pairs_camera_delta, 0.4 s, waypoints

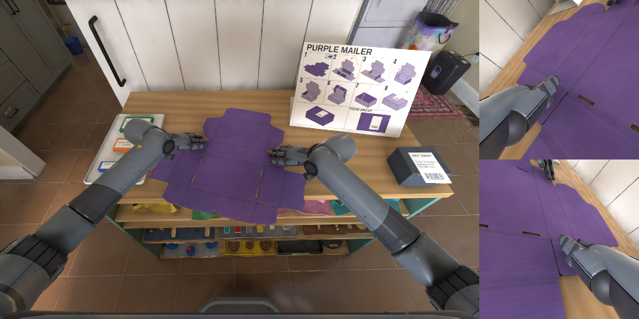R 182 47 753, 5 65 76, -59 -60 54, 28, tips 58 103 74, 33 143 96, 6 152 102, -22 144 97. L -200 -4 792, -4 64 76, -55 62 -55, 27, tips 58 -103 74, 33 -141 99, 6 -153 102, -22 -144 97. Base. Head 0 53. Camera 1465, 0 -61 -80

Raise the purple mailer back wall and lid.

R: position x=+0 y=+3 z=+0 rotation rx=-0.6 ry=+0.1 rz=-0.1 grip=-1 thumb thumb_x=+0 thumb_y=+0 thumb_z=+0 index index_x=+0 index_y=+0 index_z=+0 middle middle_x=+0 middle_y=-3 middle_z=+3 ring ring_x=+0 ring_y=+0 ring_z=+0 | L: position x=-8 y=+46 z=-34 rotation rx=-0.7 ry=-0.1 rz=-0.1 index index_x=+0 index_y=-2 index_z=-2 middle middle_x=+0 middle_y=+2 middle_z=+2 ring ring_x=+0 ring_y=+0 ring_z=+0
